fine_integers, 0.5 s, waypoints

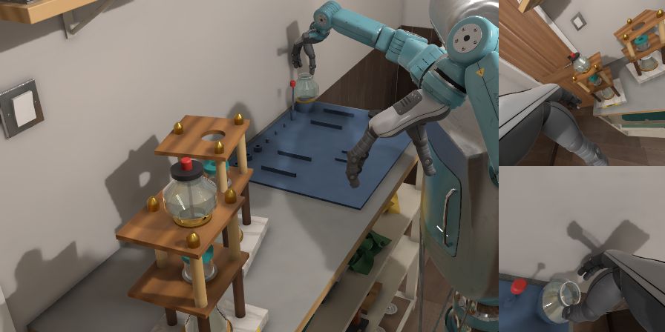R 298 -833 161, 0 0 -100, 43 -90 0, 64, tips 15 7 125, 24 86 125, 7 86 125. L 341 269 401, 0 0 -100, -100 0 0, 96, tips 15 12 123, 21 -106 124, 4 -106 125. Base. Camera 595 1044 878, -4 -87 -50, -100 8 -6
29780,-83311,16114,-30630,-6870,-15,6360,1520,739,12450,2387,8588,12546,653,8611,12502,34077,26878,40111,22212,-22171,4,9600,1518,1200,12309,2119,-10566,12424,410,-10620,12529,0,0,0

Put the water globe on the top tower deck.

29798,-83362,14816,-30678,-6870,-41,5655,1520,1239,12450,2388,8187,12546,653,8211,12502,34088,26911,40110,22212,-22172,1,9600,1518,1200,12309,2119,-10566,12424,410,-10620,12530,33,42,-3
